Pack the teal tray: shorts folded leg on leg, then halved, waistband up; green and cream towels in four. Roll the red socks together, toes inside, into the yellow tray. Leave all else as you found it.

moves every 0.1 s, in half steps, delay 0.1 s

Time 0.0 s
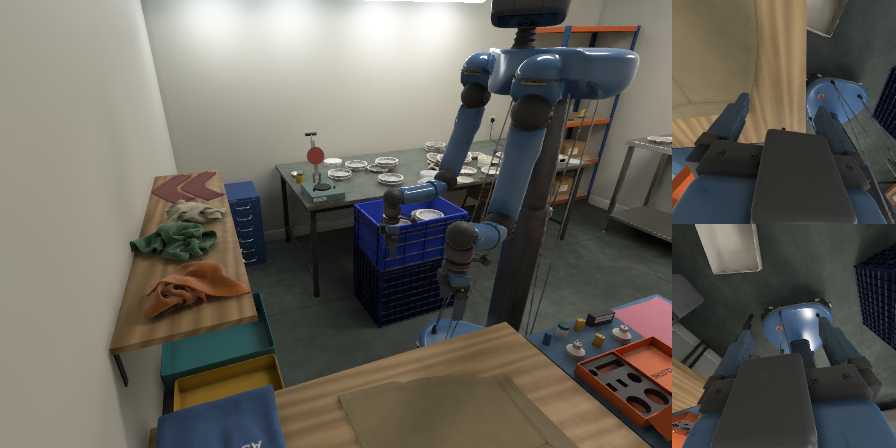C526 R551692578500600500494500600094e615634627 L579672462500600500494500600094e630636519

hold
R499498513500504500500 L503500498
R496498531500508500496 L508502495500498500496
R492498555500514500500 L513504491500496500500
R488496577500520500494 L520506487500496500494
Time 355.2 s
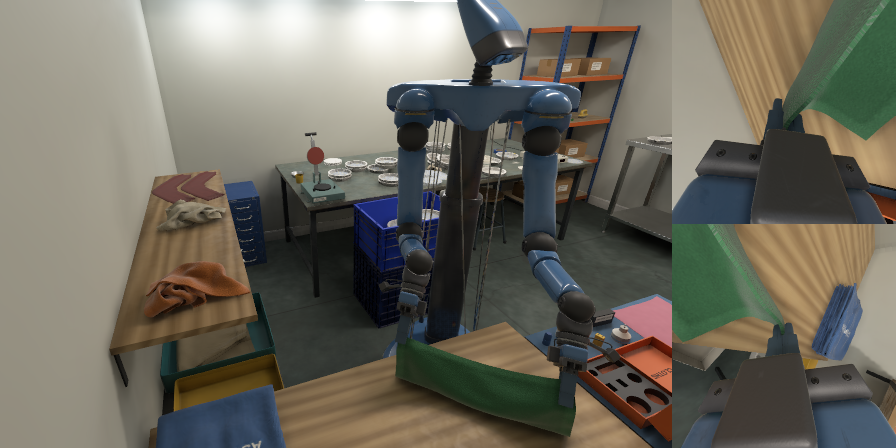C526 R540687441471572437470430435003e565661556 L628692395471572437530570565007e662650510

R486532471497500502500 L485532469497500502500
R486532471 L485532469497500502500
R487534473496500500500 L486532471496500500500
R487532475496500500500 L487532473496500500500
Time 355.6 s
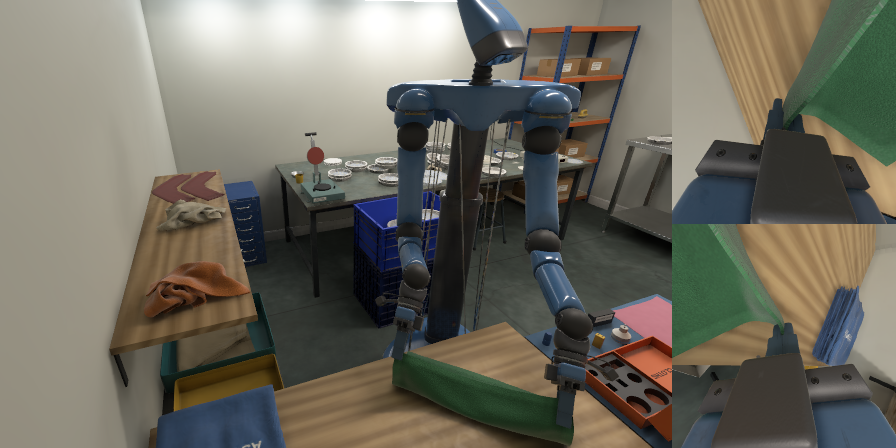C526 R537694434470570436471429436003e564659551 L625699388470570435529571564007e659644503

R490528480497500502500 L489528479
R493518485 L493518485498500501500
R498510494 L498508494
hold
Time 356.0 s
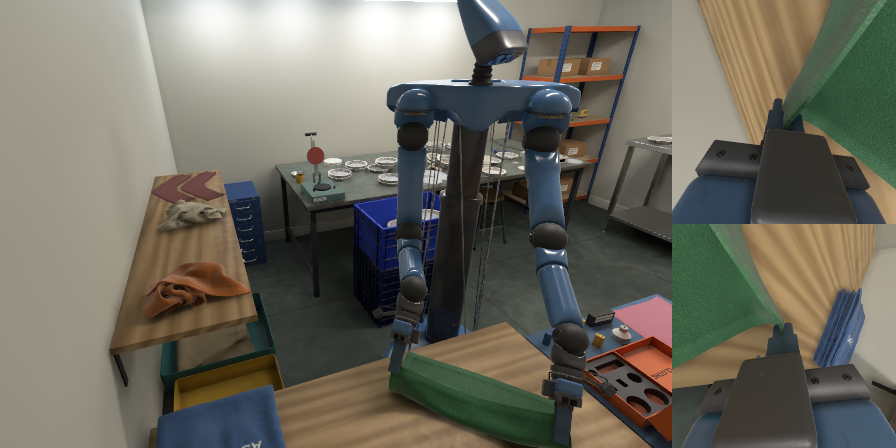C526 R534700429470569434472427437003e563657547 L622705382470568434529573562007e657633493

hold
hold
hold
R505496504497502499500 L507498503
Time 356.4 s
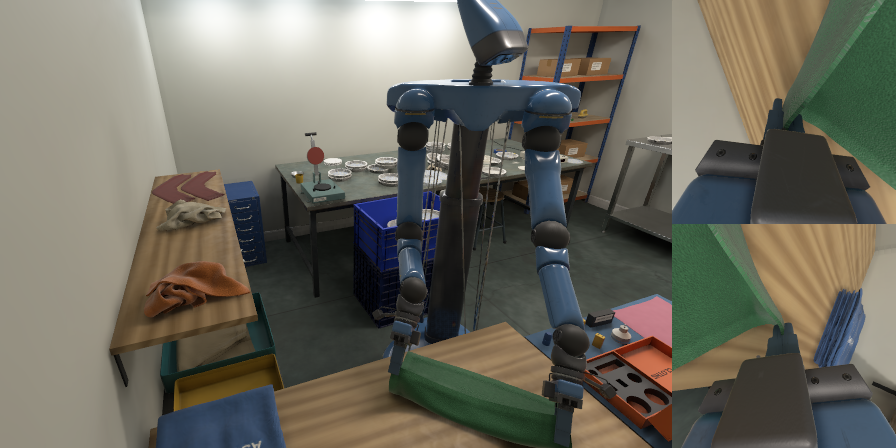C526 R535701429470569434472427437003e563657547 L623705382470568433529573562007e656632492

R511492510 L516496506498500501500
R519490519497500502500 L525492513
R523490525497500502500 L530490517497500502500
R523494528496500500500 L529494519
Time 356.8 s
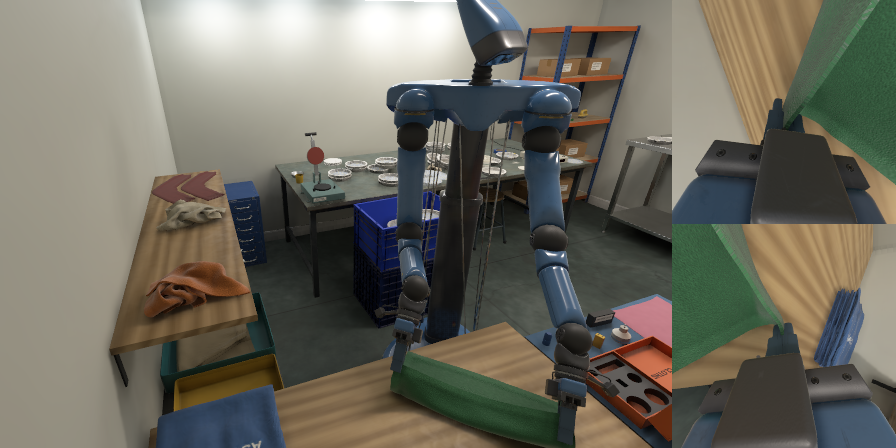C526 R537700431469568433472426439003e564659550 L626705384470568433528573562007e659638497

R522500531496500500500 L525498520497500502500
R519506533497500502500 L520502520496500500500
R516508532497500502500 L516504525496500500500
R516510532 L516504528497500502500
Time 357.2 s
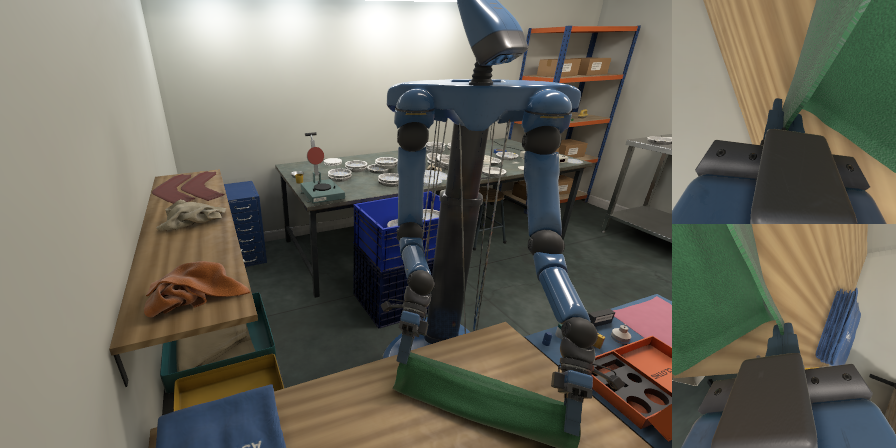C526 R542699438468565431473424441003e566662558 L631704388469566431527575560007e663646505

R516510532497500502500 L514506529497500502500
R516512532497500502500 L513506527
R515512531496500500500 L513508527497500502500
R515514531 L513508525
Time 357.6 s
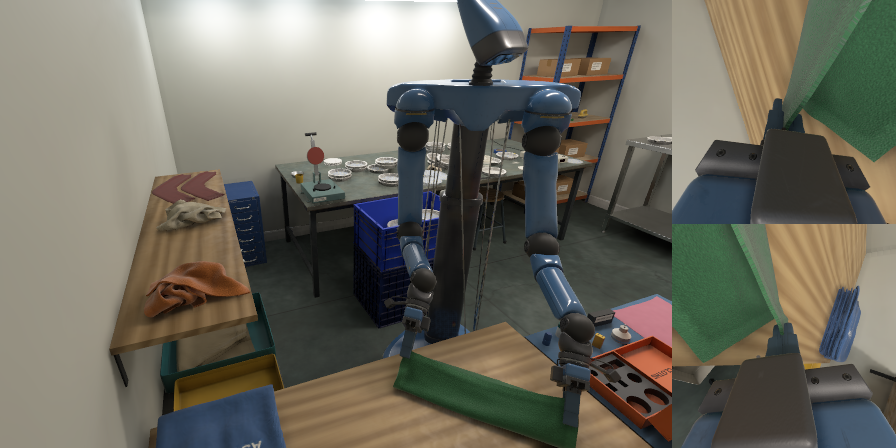C526 R545702445468564430473423442003e567665566 L634706395468564430526577558007e665653513

R517516530497500502500 L512510526496500500500
R516518528497500502500 L512512523496500500500
R514518529496500500500 L512514523497500502500
R513520527496500500500 L511514521
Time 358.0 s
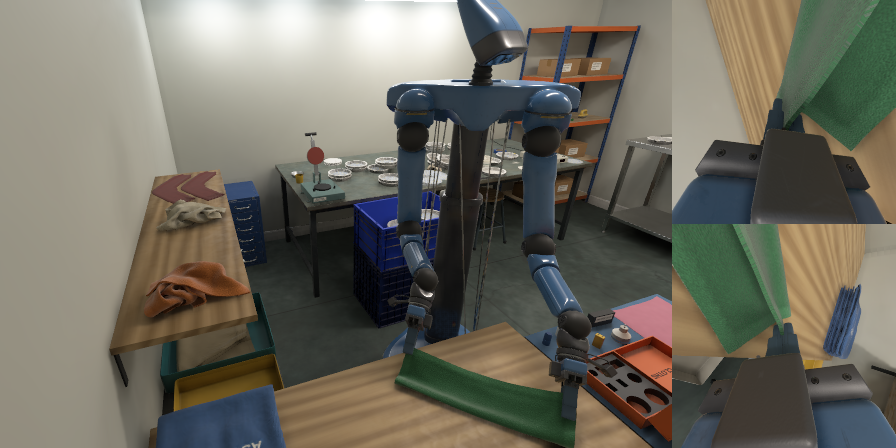C526 R549706452467562428474421444003e568666574 L637708400468562428526579556007e667657520

R513524527497500502500 L511516521497500502500
R512526526 L510516520
R512526523497500502500 L509518521497500502500
R509520518 L505514516
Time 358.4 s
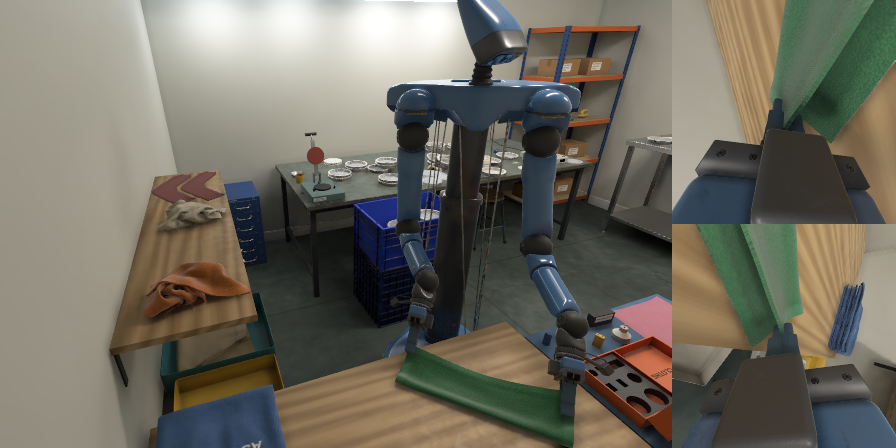C526 R551711458467560427475420446003e568667580 L640712405467560427525580555007e668659525

R506514513 L505512511
R503508508 L503504505
hold
hold
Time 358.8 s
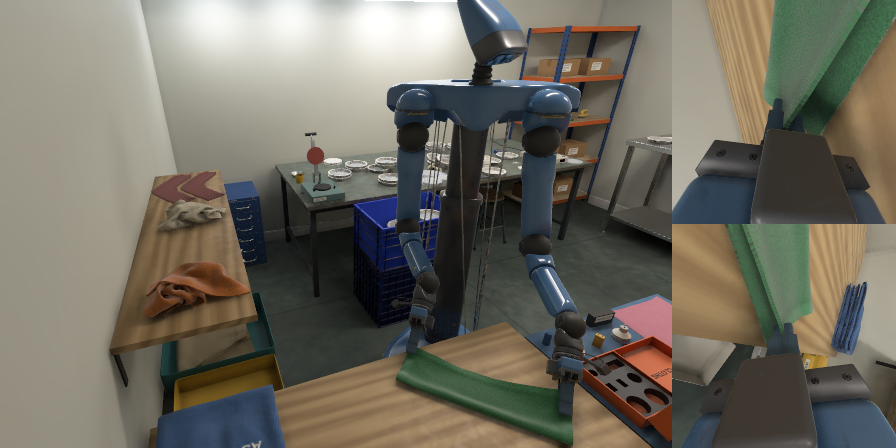C526 R553714461466559426476419447003e569667583 L641714407466559427524581554007e669661528

hold
R499498503 L502500503
R500498504 L503498505499500498500
R502498506 L504498507
R502498506 L504500507
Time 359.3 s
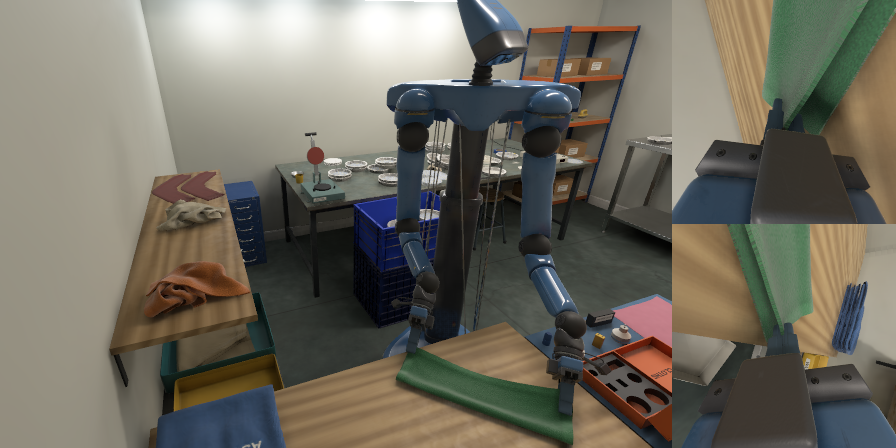C526 R553714461466559426476419447003e568667583 L641714408467559426524581554007e669661528

hold
hold
hold
R500500500500500500510 L500498500498502501510
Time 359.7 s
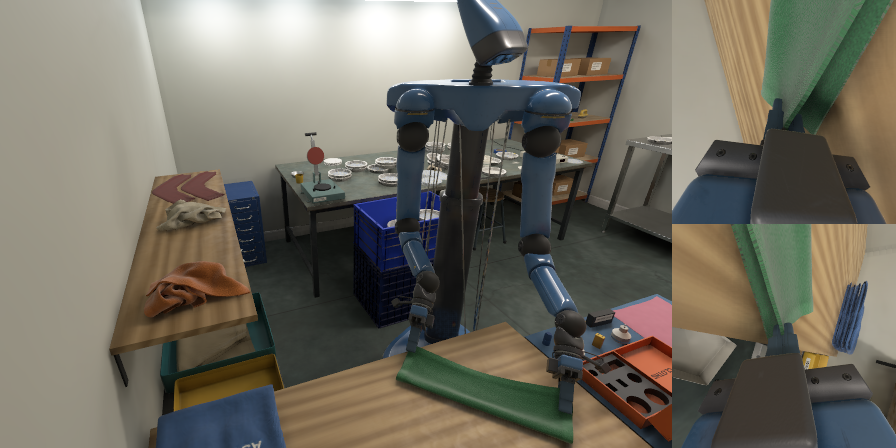C526 R553714462466559426476419447003e568668584 L641714409467559426525581554007e669661529

hold
L500500500500500500500
hold
L500498500
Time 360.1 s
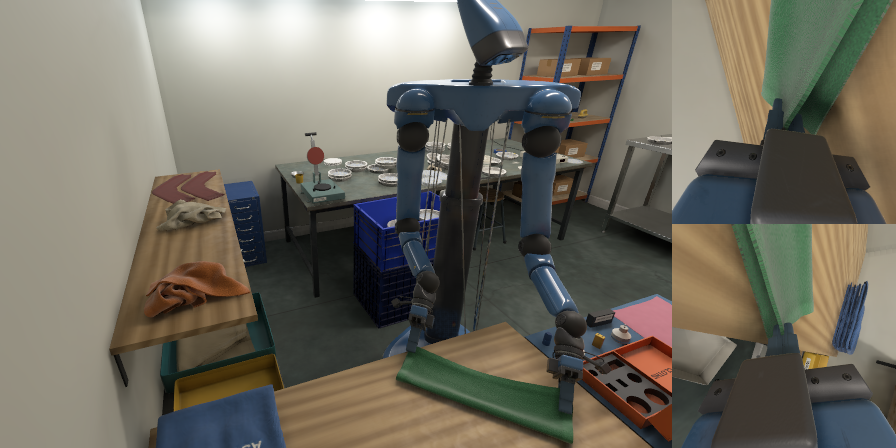C526 R553714462466559427476419446008e568668584 L641714409466559426525581553014e669661529

hold
hold
hold
R503496505 L505494508
R506492513 L508486516
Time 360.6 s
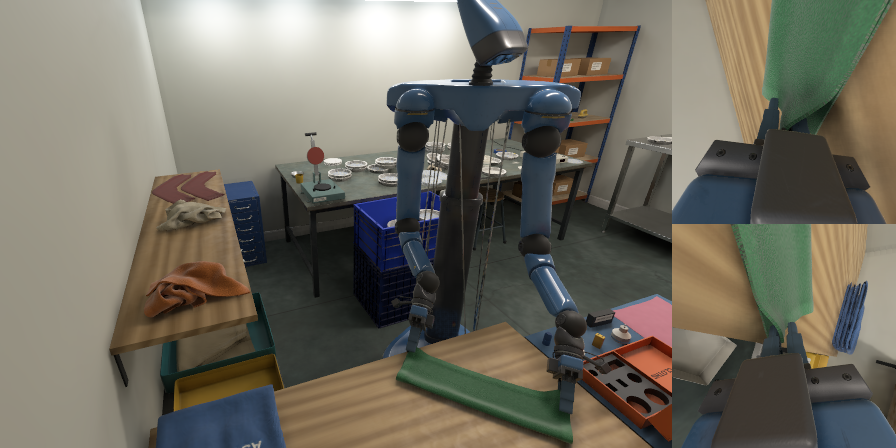C526 R553714462466559426476419447013e568668584 L641714409466559426525581553017e669661529

R509486521 L512478526
R512482526 L514472534503498501500
R511484528 L514470536506496501500
R507484526 L510472534508496502500
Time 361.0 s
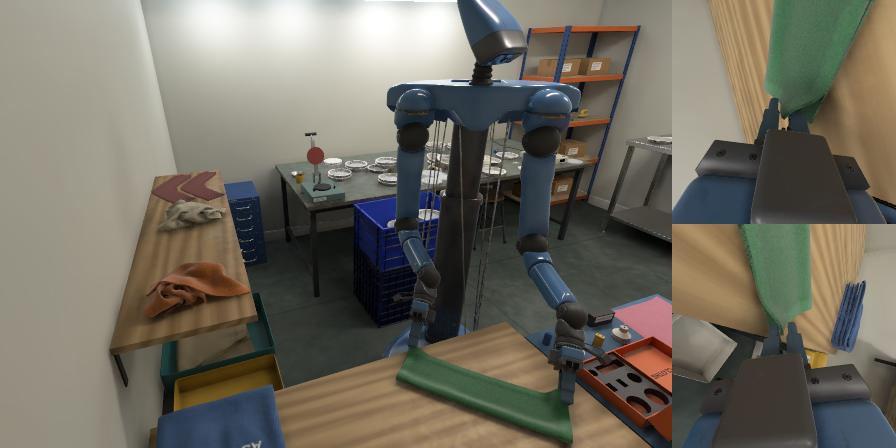C526 R555712466466559426476419446013e568668588 L644710414467559427524581554017e670664536

R506482525 L508472531509494503500
R502482525500498500504 L506470525513492506503
R496484519500494500500 L501472513516486511500
R489486516498492501506 L499476503518480513505
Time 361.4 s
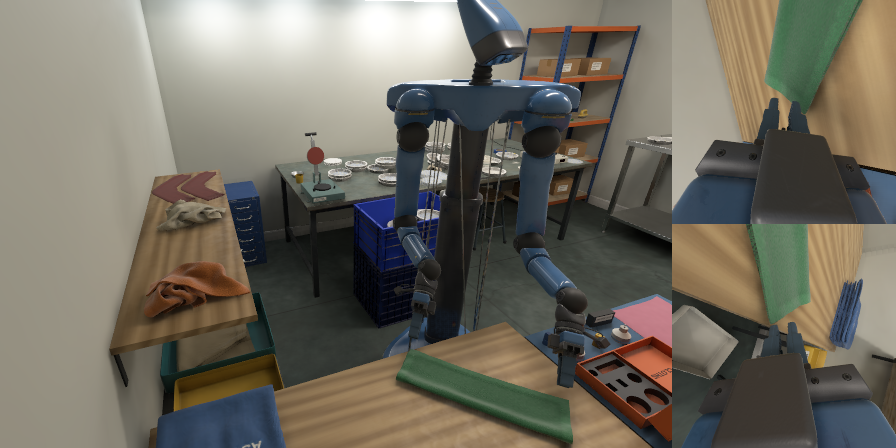C526 R556708472467559426476419446013e568668595 L646703421468564430519577561017e671665542

R484486512498490501500 L494480499520478513500
R480486510500488500503 L492480495520478513500
R478486507497488499500 L492480495519478514500
R477488508498490501503 L491482497519478514505
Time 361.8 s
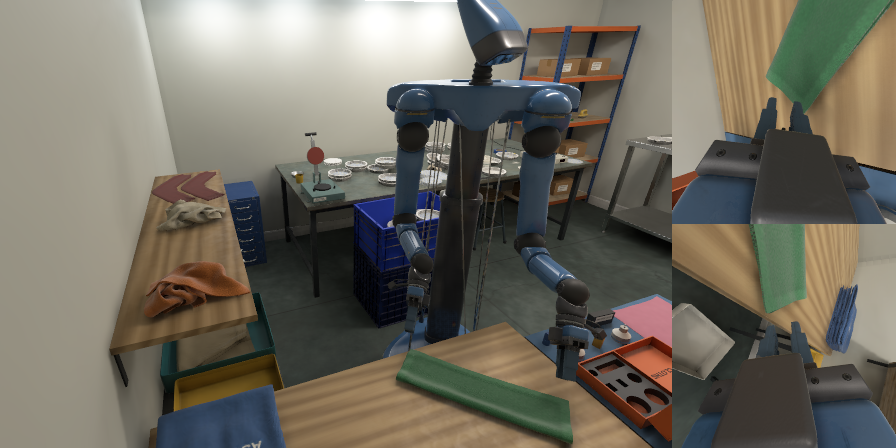C526 R553705475473558424480419445022e568667600 L645699421472571435501568573022e670664538

R475488506500490500500 L488484496520478513500
R474488505500488500503 L488486493519478511500
R472488504498488501500 L488486493518478513500
R472490504498490501500 L490490495519478514505
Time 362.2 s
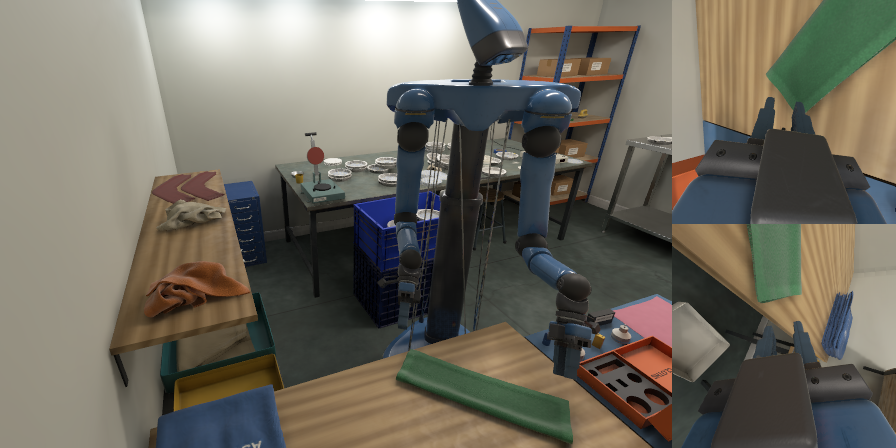C526 R547702476479558421485418444028e570667602 L643695420476577441481556581027e668662533

R474490505500490500500 L490494495519478514500
R474490505500488500504 L491496494519478514500
R474490505500488500500 L494500494518476513500
R476490503500488500503 L494502494515474509504
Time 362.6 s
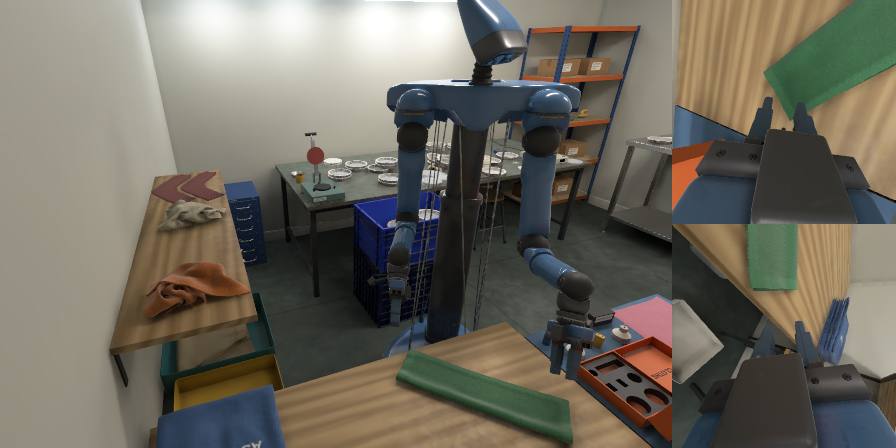C526 R541700477486557419490418444032e572667601 L641693419476582448461541582032e667660527

R476492503500486500500 L496502493514472507500
R476492503500486500500 L497502492514472507500
R476492503500486500500 L497502492515472509500
R473494503500486500504 L496504491515472509504
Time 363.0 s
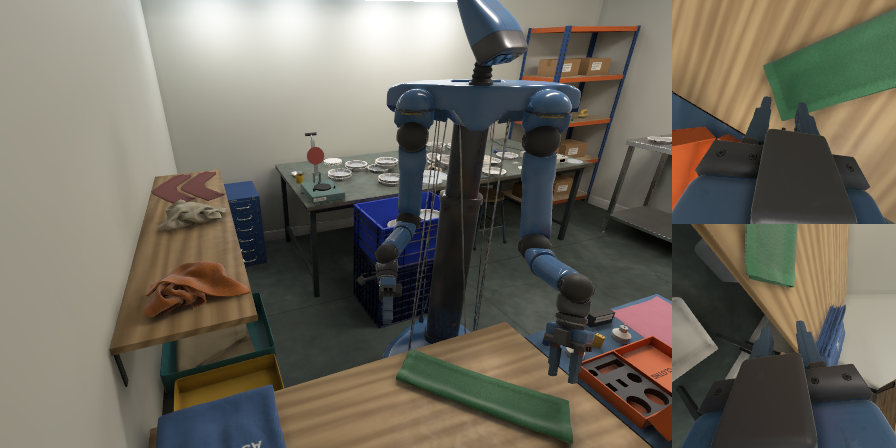C526 R536698478495557418496418443035e572667598 L640694417481586453442528576036e665658522

R472494501501486502500 L496506491514474507500
R475492502501488502500 L496508491514474507500
R475492502500488500500 L498508489515472509500
R472494501500486500504 L500510488515472509505
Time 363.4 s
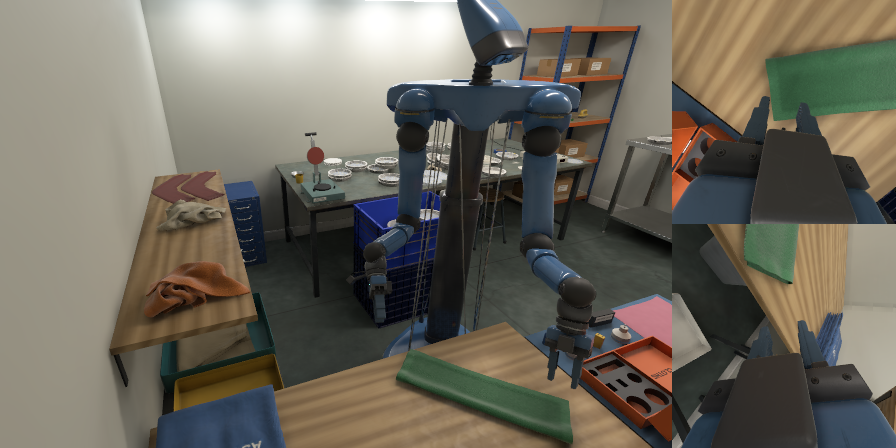C526 R530696478503557418503418443039e571668594 L639696415484590460425516564040e663654516

R471494499500486500500 L500512488514474507500
R474496500500488500500 L498514489514474507500
R478496500500490500500 L499512491512478507500
R486496500500492500500 L500508493508484505500
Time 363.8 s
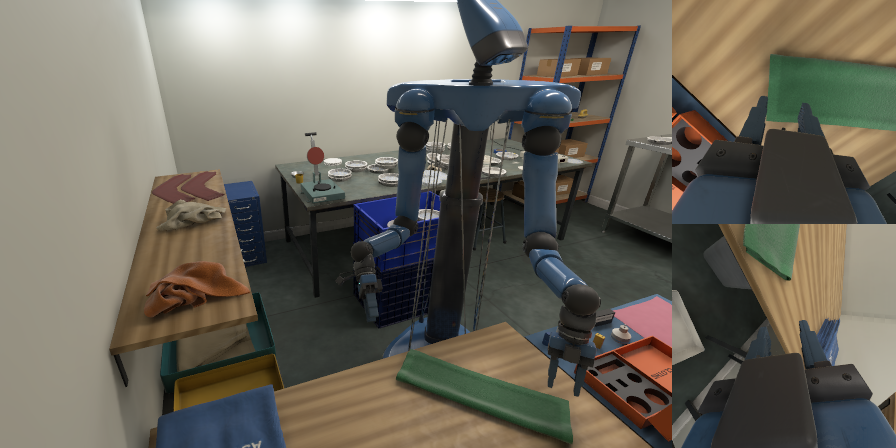C526 R524695478512557419508418444043e567668588 L638698412486593467412504548045e662650510

R491496501
hold
L501498502500500500500
hold
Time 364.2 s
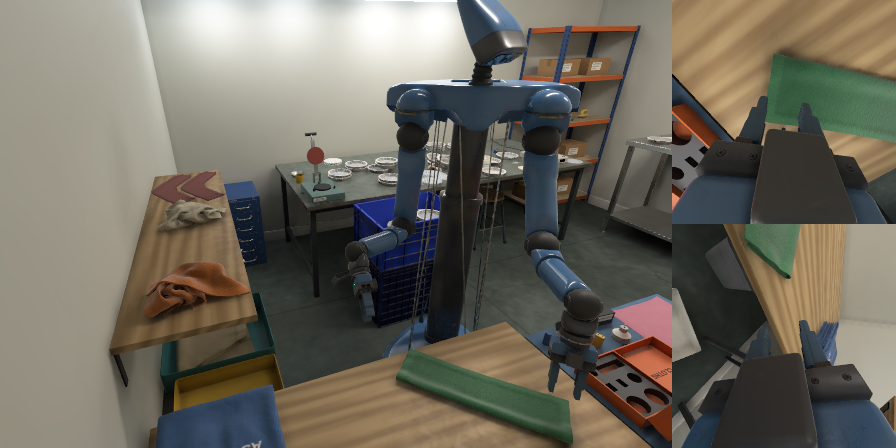C526 R522695478515557419510418444043e565668586 L638700411486594470409500542045e662648508

L500500500
L498502497503502498500
L493504493508502497500
L490506488509504496500
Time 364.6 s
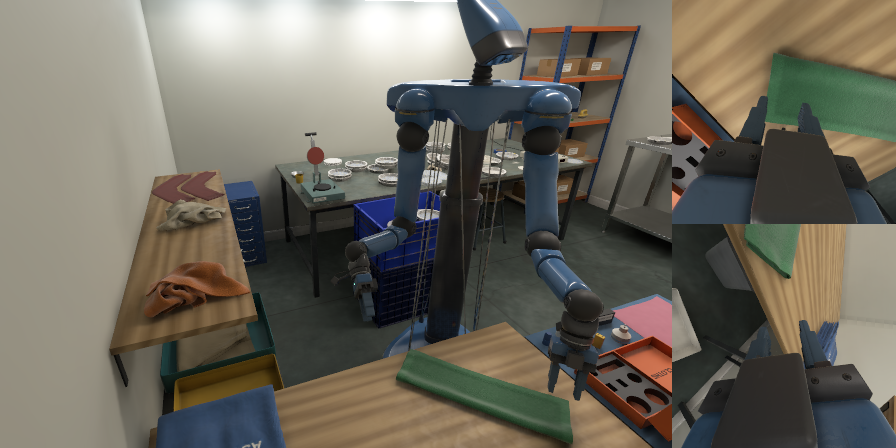C526 R522695478514557419510418444043e565668586 L638700411487595472409500542045e662647507

L489508486511504495500
L490506488510504494500
L493502493507502496500
L496500498
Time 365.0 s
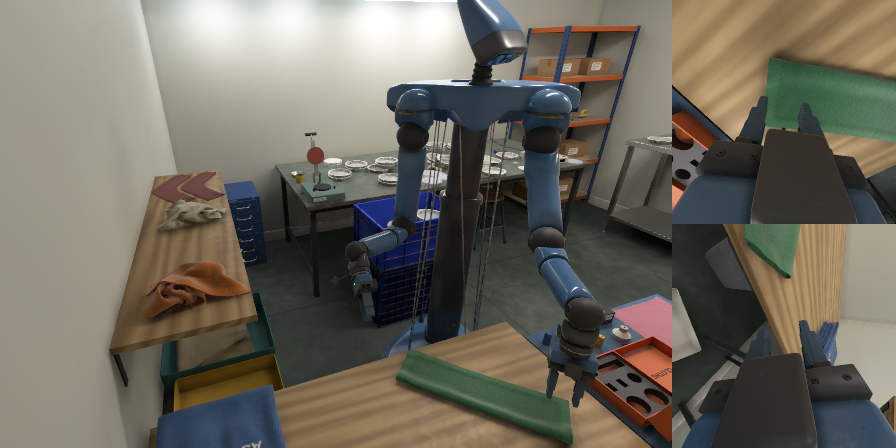C526 R522695478514557419510418444043e565668586 L636702408490597479411500545045e659640499

hold
hold
hold
R500502500
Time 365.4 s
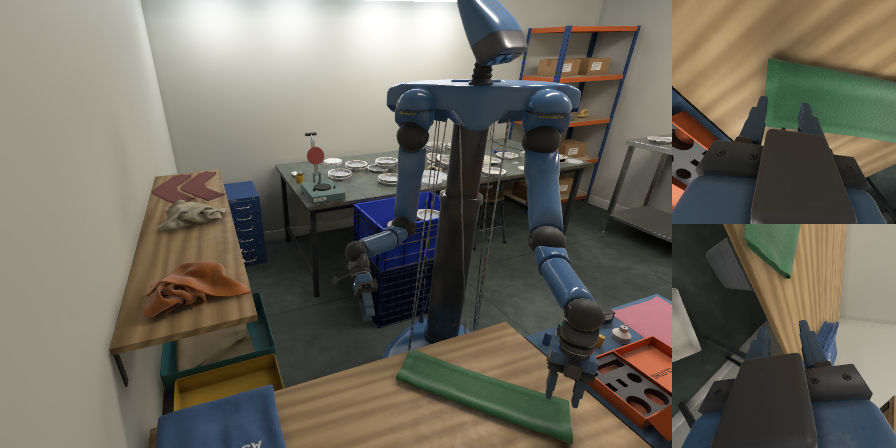C526 R522695478514557419510418444043e565668586 L636702408490597480411500545045e658639498

R500510500e500510500 L500510500e501508497
R500526500e500526500 L500526500e501524497
R500540500e500538500 L500540500e499536498
R500546500e500540500 L500546500e499538498
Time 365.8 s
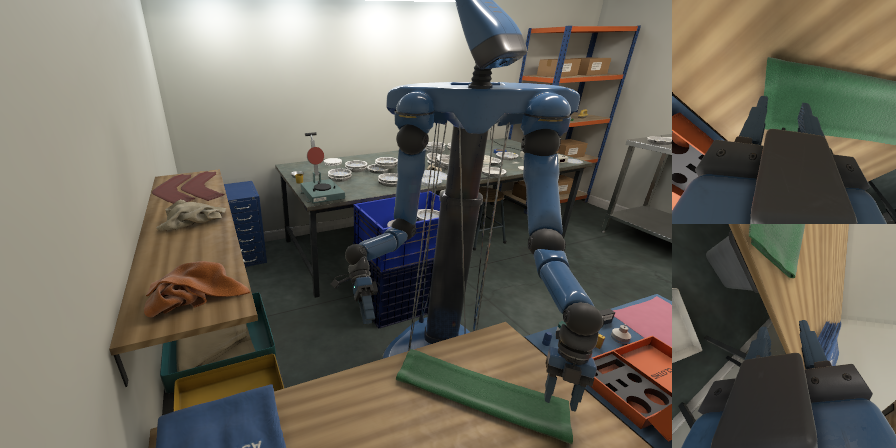C526 R522699478514557419510418444043e565670586 L636706408490597480411500545045e658641497

R500546500e500538500 L500546500e501536497
R500538500e500538500 L500538500e499536498
R501522502e499538498 L501522502e500538500
hold
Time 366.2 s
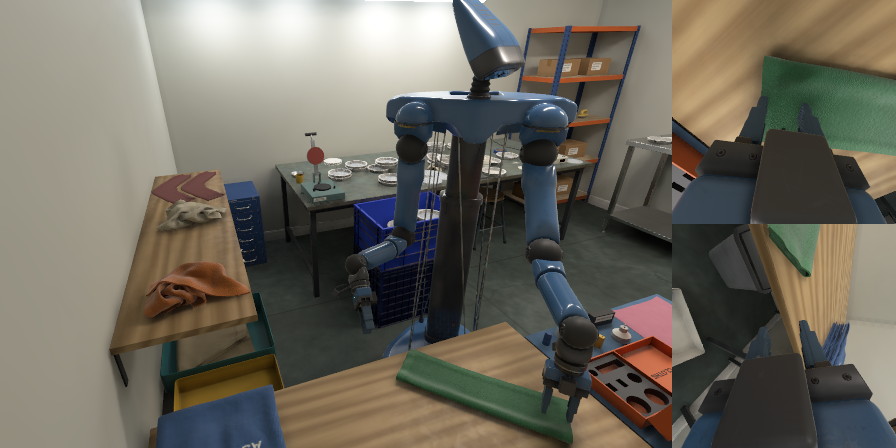C526 R522708478514557419510418444043e565679586 L636715408490597480411500545045e658649497

hold
R500498500 L500498500
hold
hold
hold
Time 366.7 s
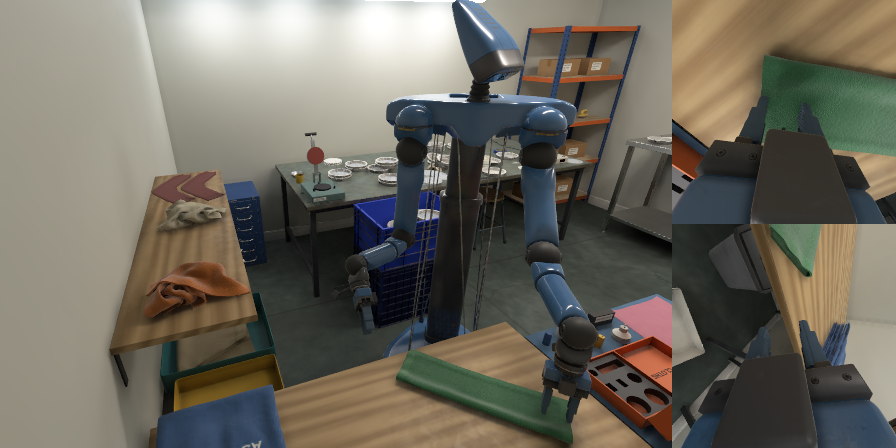C526 R522708478514557419510418444043e565681586 L636715408490597480411500545045e659652498

L500502500
L500504500
L499504498
L499504498
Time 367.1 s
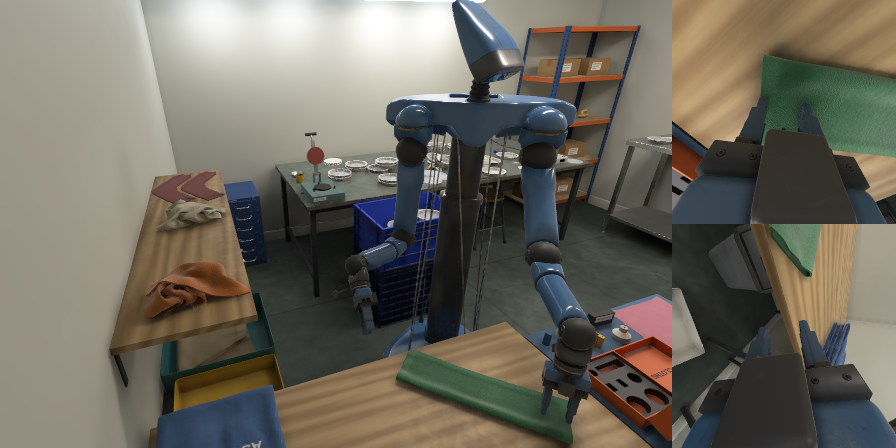C526 R522708478514557419510418444043e565681586 L636716408490597480411500545045e659652497

L500506500
L500506500
L499506498
hold
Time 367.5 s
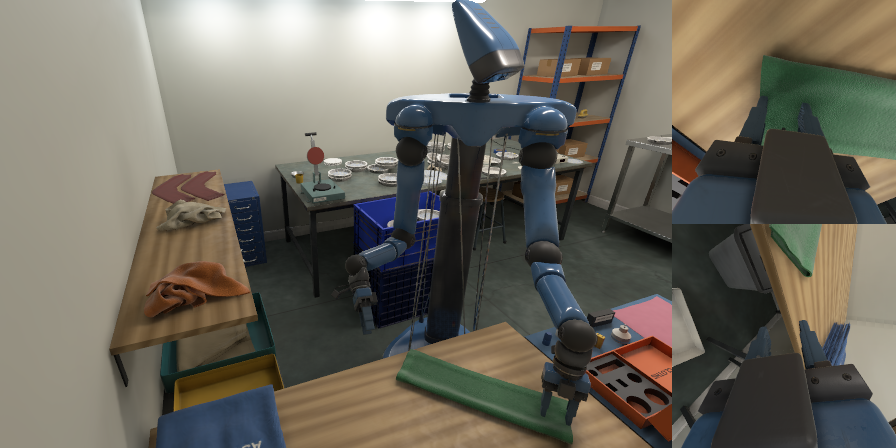C526 R522708478514557419510418444043e565681586 L636717407490597480411500545045e658651497

L500504500
hold
L500504500
L498504501500500500495
hold
L496506500500500500490
L496506500500500500490
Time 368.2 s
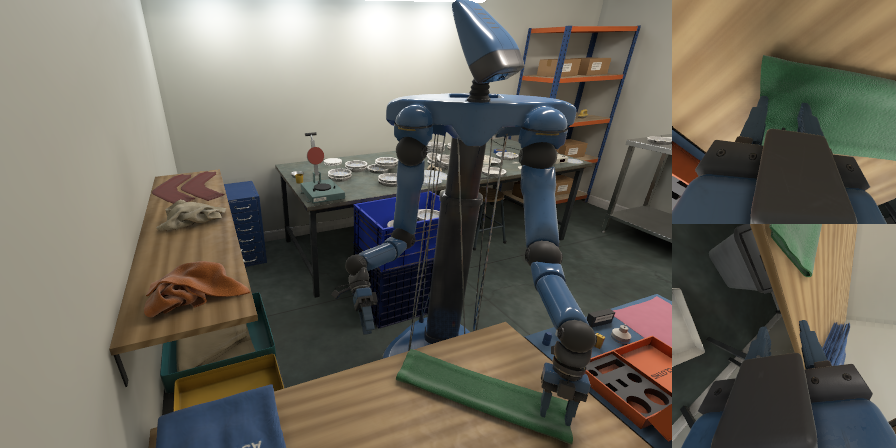C526 R522708478514557419510418444043e565681586 L635718407490597480411500545037e658651497

L497504502502500499497
L497504502
L497504502501500502495
L497506502
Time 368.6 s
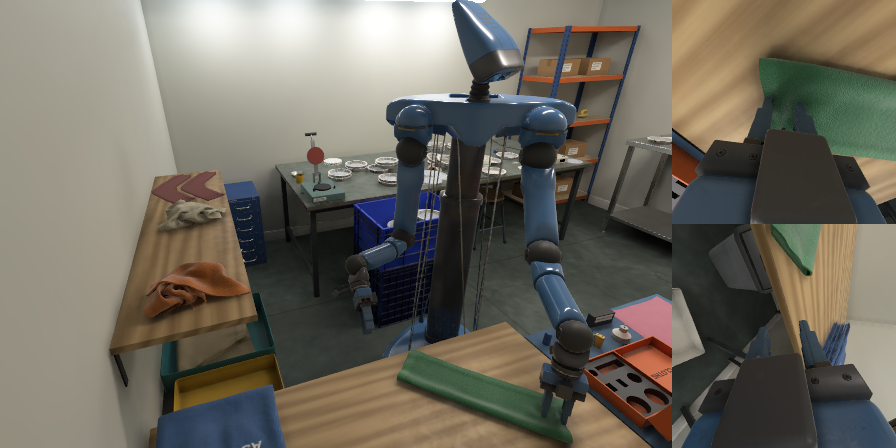C526 R522708478514557419510418444043e565681586 L634718408490598480411500545028e658651496

L498506504500500500496
L496504505
L497506502500500500495
L497508502
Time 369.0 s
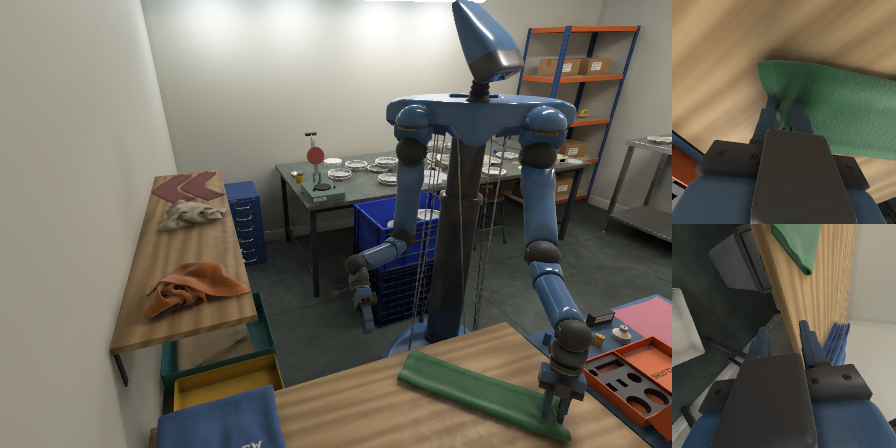C526 R522708478514557419510418444043e565681586 L634717408490597480411500545020e657651497

L497506502500500500496
L497506502
L497508502500500500494
L495508503
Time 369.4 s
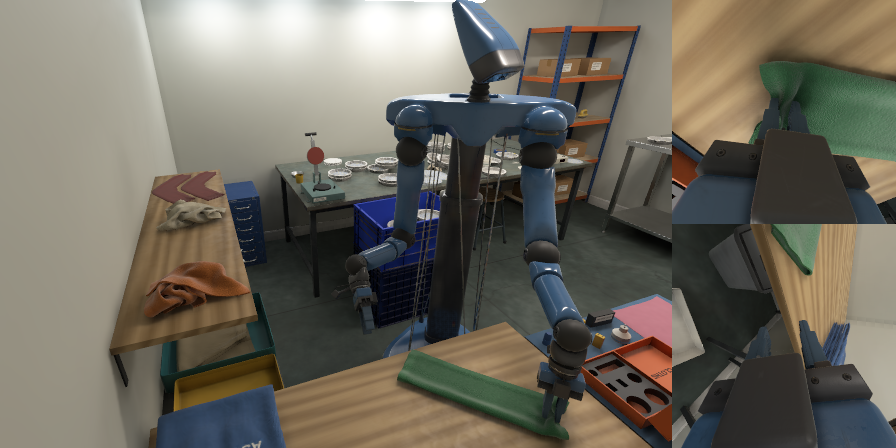C526 R522708478514557419510418444043e565681586 L633717408490597480411500545013e657651497

L496508505501500502495
L496508505
hold
L496508505502502499500
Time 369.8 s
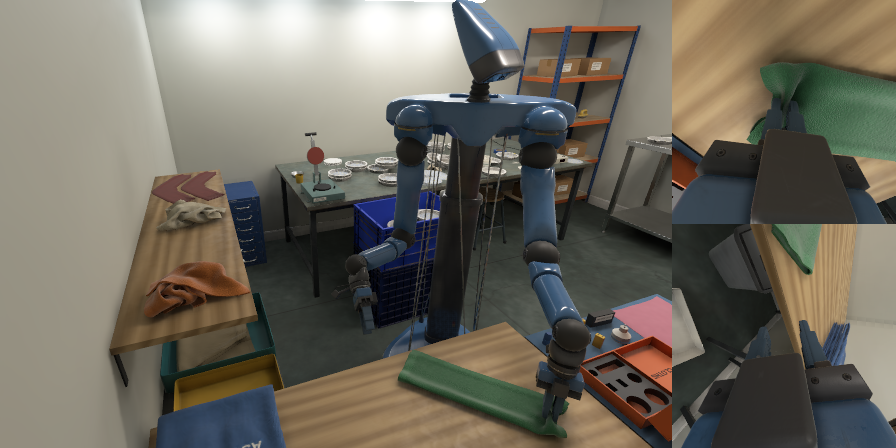C526 R522708478514557419510418444043e565681586 L632717408490597480411500545011e657652498

L495508503502502499494
L495508503502500499494
L496510505500500500495
L498510504500500500495
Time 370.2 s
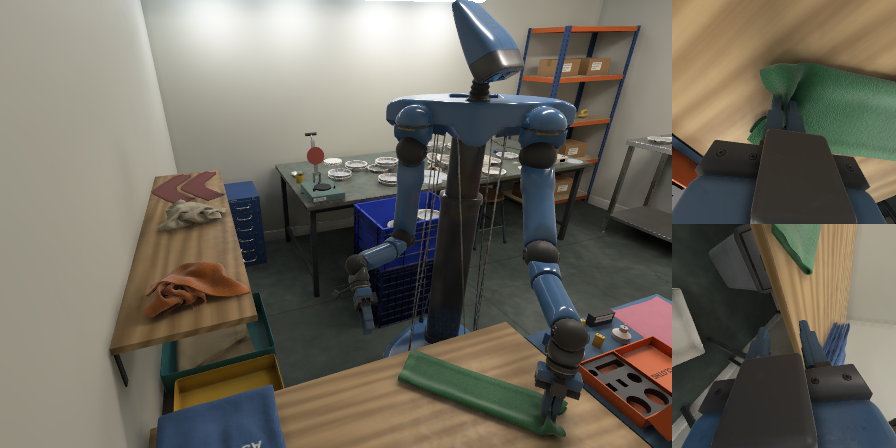C526 R522708478514557419510418444043e565681586 L632717409490597480411500545009e657651497

L498508504
hold
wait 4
L498494501
L495484503
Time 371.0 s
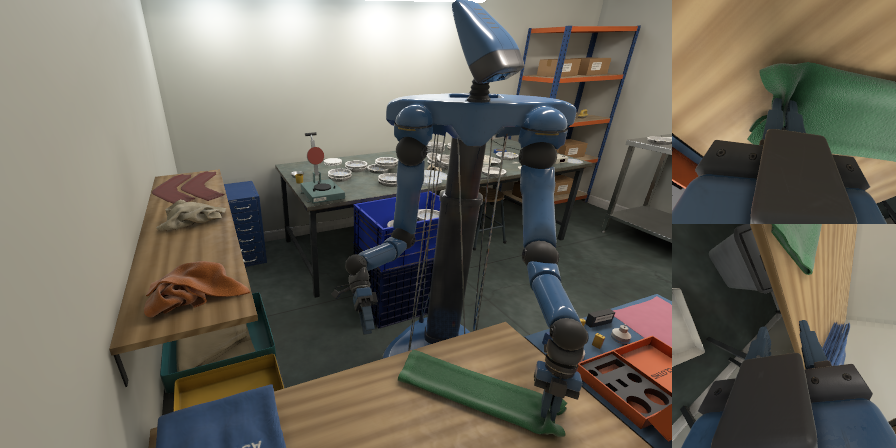C526 R522708478514557419510418444043e565681586 L632717409490597479411501545009e656652498

L490472506501500502500
L488458508
L484450508501502502500
L482450509
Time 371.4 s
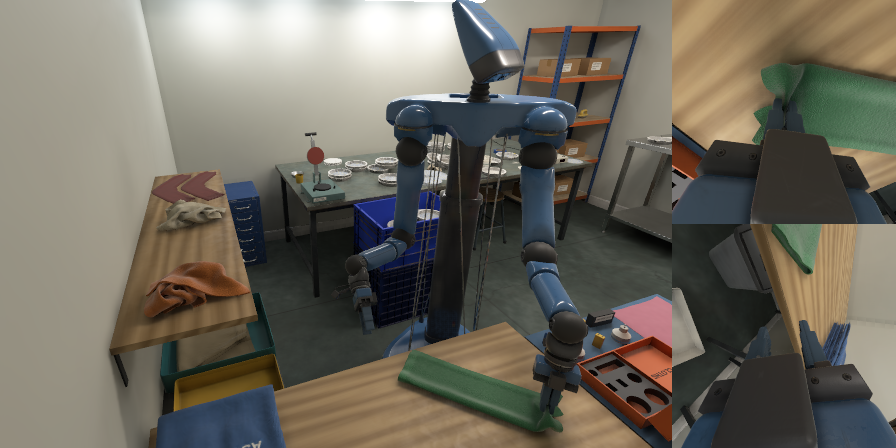C526 R522709478514557419510418444043e565681586 L630711410490597480411500545008e656653499

L479452511
L475456513
L474458515
L471460514
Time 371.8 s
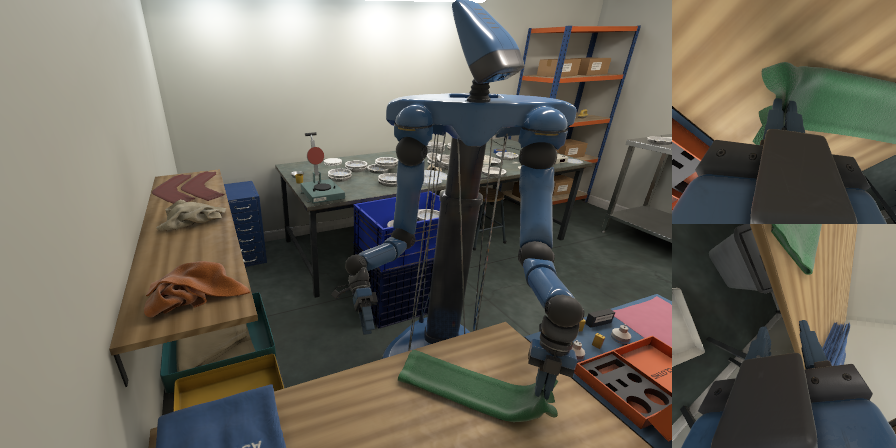C526 R522708478514557419510418444043e565681586 L625701412489597480411499545008e654653500

L468462516
L466464517
L464468518
L461470520
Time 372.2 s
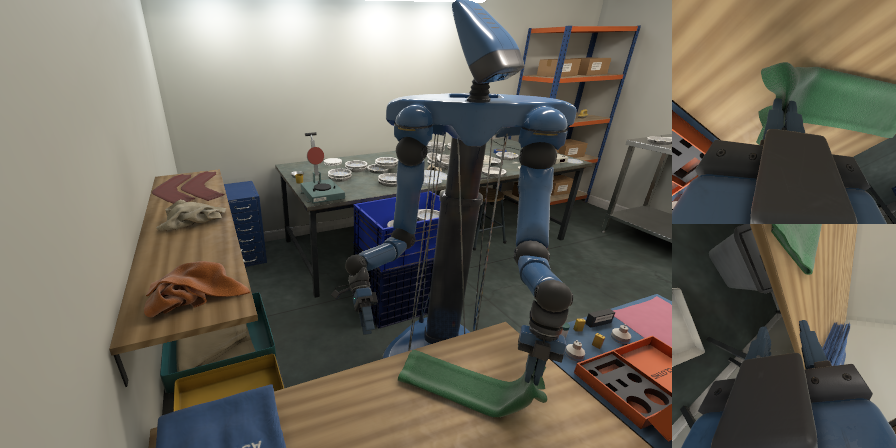C526 R522709478514557419510418444043e565681586 L618692416489597480411499545008e650653501

L459474521
L457478523
L459482524
L456484524
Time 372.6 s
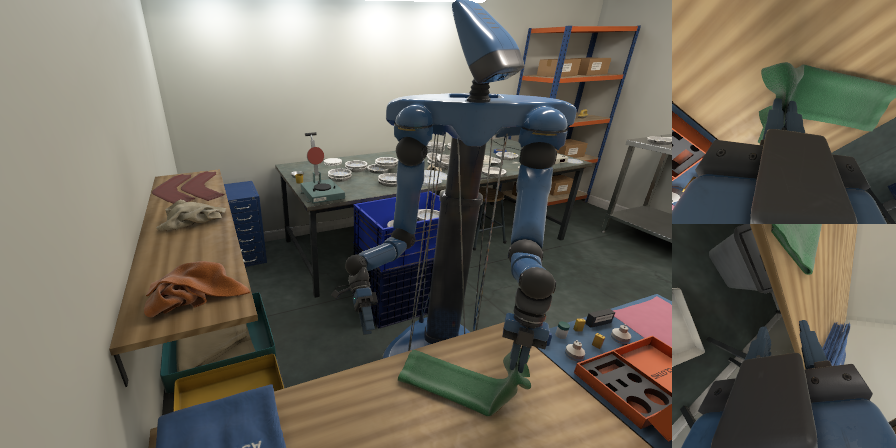C526 R522709478514557419510418444043e565681586 L609686420489597480411499545008e646652502

L456486524
L456488524
L454492525
L454496525
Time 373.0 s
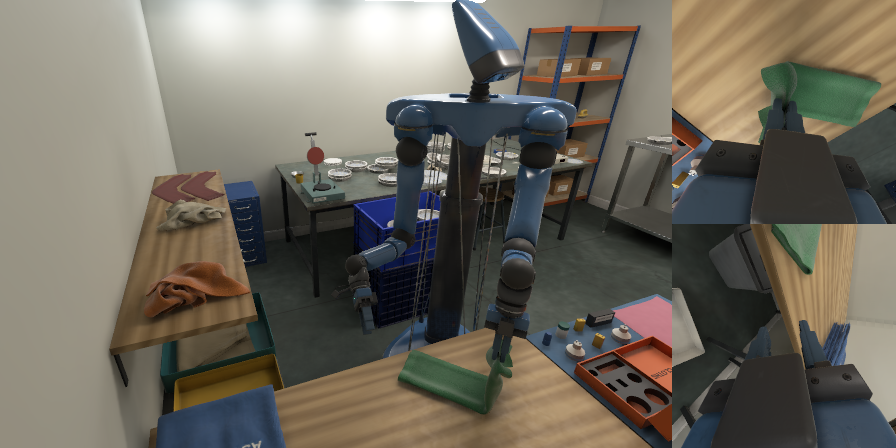C526 R522709478514557419510418444043e565681586 L599683425489597480411499545008e641652504

L456500524
L454506525
L456510524
L456514524
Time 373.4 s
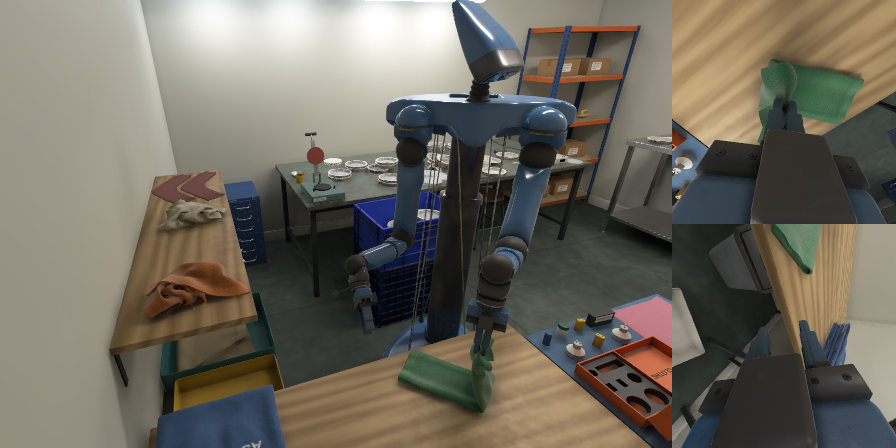C526 R522709478514557419510418444043e565681586 L589683431489597480411499545008e636651506

L456516524
L459520521
L459522521
L461526520
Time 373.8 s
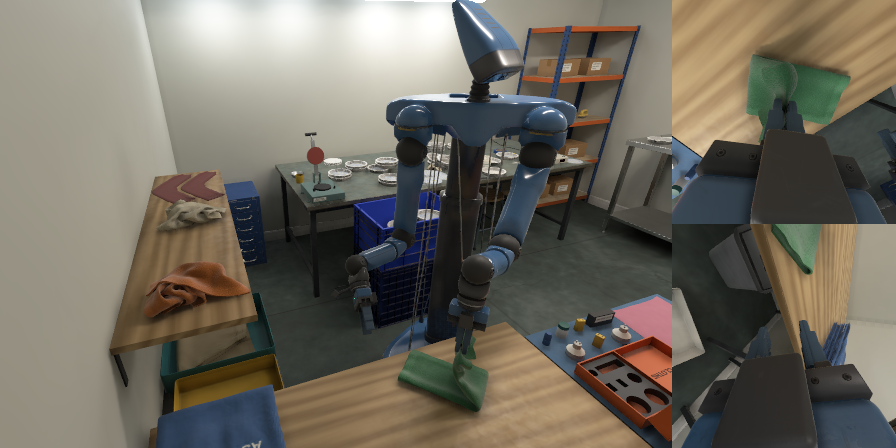C526 R522709478514557419510418444043e565681586 L579687435490598480411499545008e632651509

L465530520
L469536518
L472540516
L475540513
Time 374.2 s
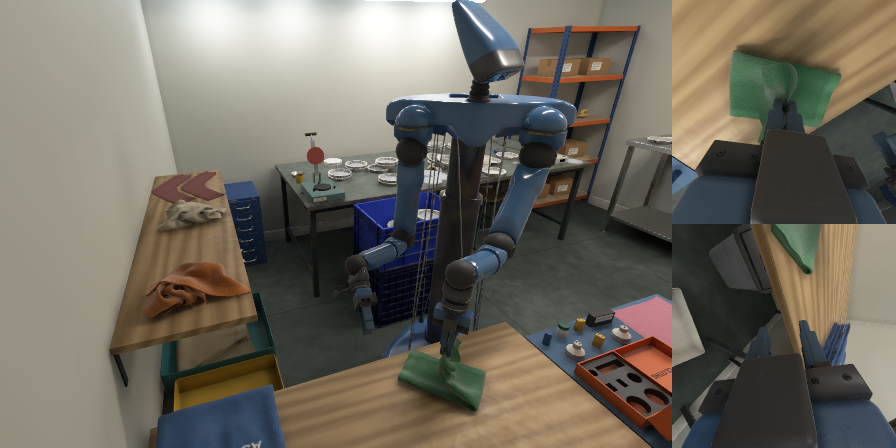C526 R522709478514557419510418444043e565681586 L571694440489598480411499545008e628651511

L480534510
L488524508
L495512503
hold
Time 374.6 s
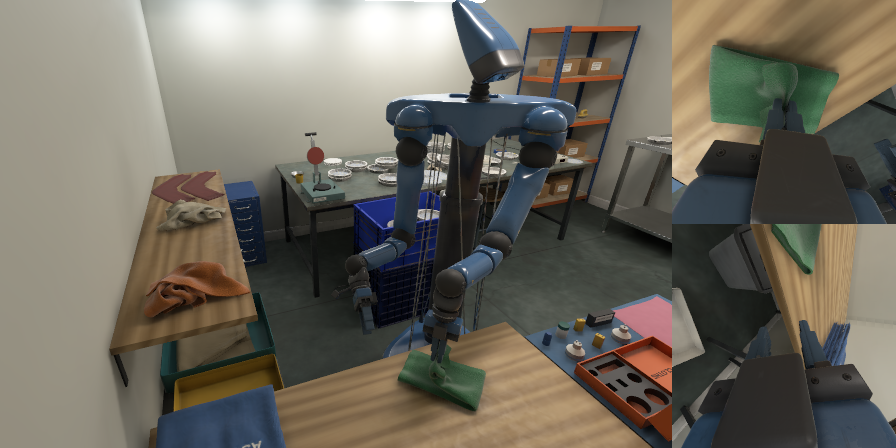C526 R522709478514557419510418444043e565681586 L567702442489597480411499545008e627650512

hold
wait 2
L496498505
L491498508
L483498511
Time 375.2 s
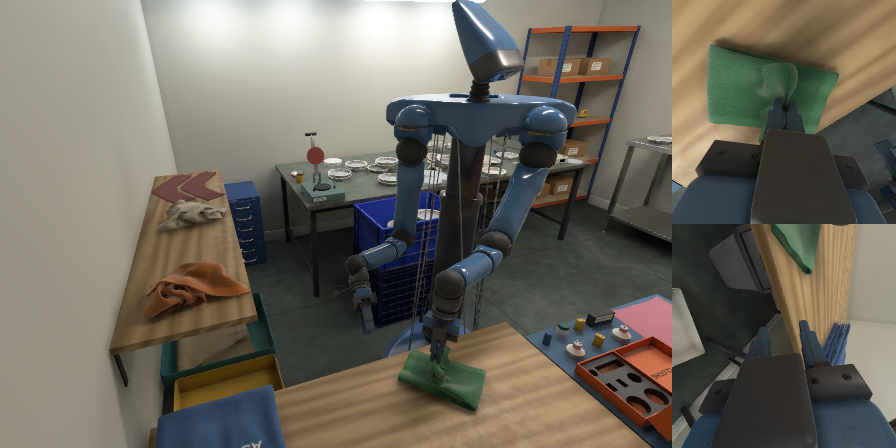C526 R522709478514557419510418444043e565681586 L566702442489597480411499545008e626650512

L480498513
L479500516
L479502516
L481506512500500500500
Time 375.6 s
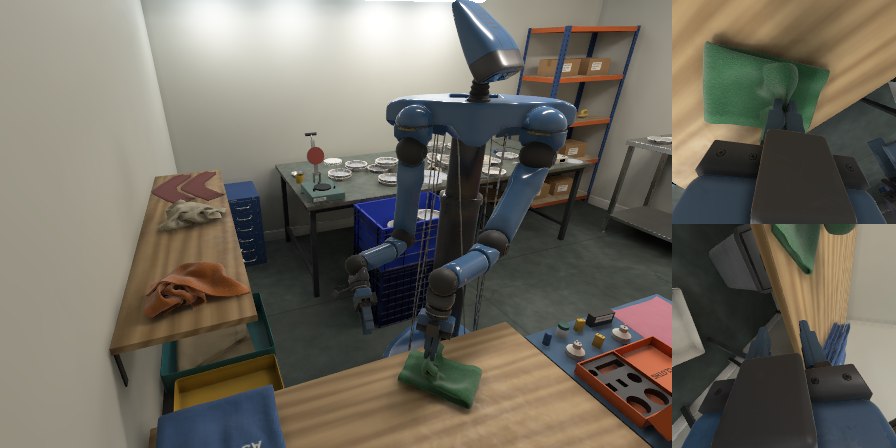C526 R522709478514557419510418444043e565681586 L562702445489597480411499545008e624649513

L485514510
L488520508
L492520505
L495516503
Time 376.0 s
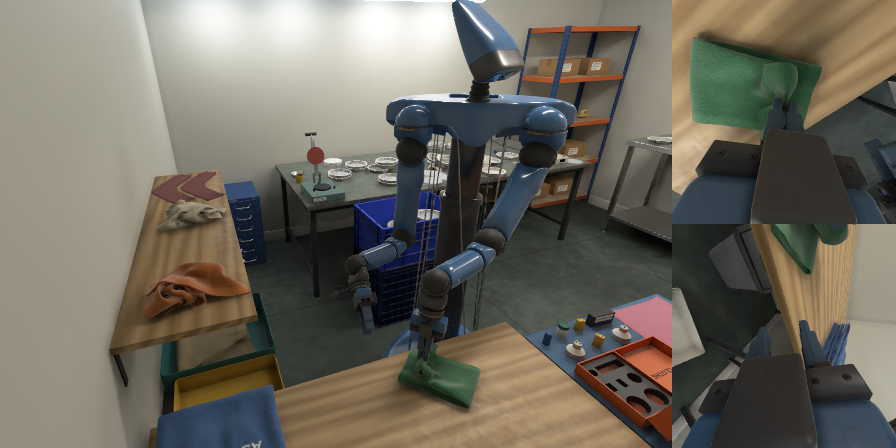C526 R522709478514557419510418444043e565681586 L559705447490598480411500545008e622648514

L498514504
hold
hold
hold
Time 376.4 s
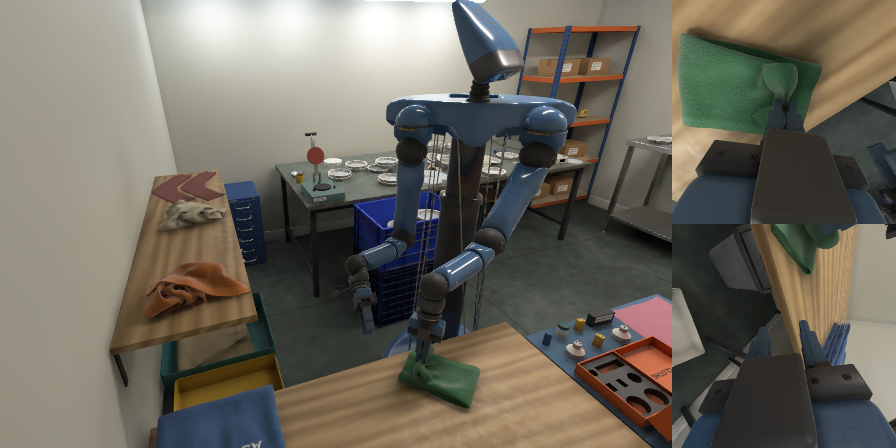C526 R522709478514557419510418444043e565681586 L558708448490597480411500545008e622648514

L500500500
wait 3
L500502500
L498506501500498500500
L498508501
